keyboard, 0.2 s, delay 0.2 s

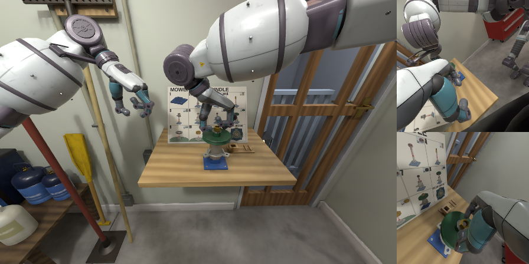R 71 226 439, 2 100 -1, 97 -2 25, 23, tips 24 28 133, 25 88 135, 9 54 92. L -210 162 419, 0 100 1, -97 0 23, 24, tips 24 -28 133, 25 -89 135, 9 -54 93. Camera 380, 0 47 88, 100 0 0

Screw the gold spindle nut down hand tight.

R> w3 q25 x1 index 0 -3 0
